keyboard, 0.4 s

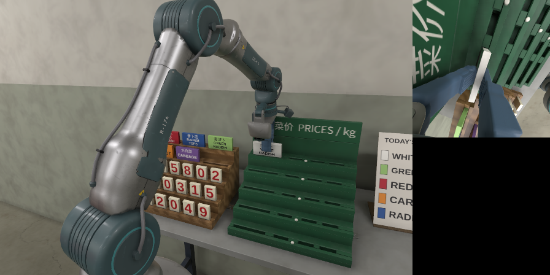R 193 374 869, 6 99 14, -43 15 -89, 11. Base. Camera 593, -2 35 94, 100 6 0

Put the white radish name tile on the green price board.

> a1 z12
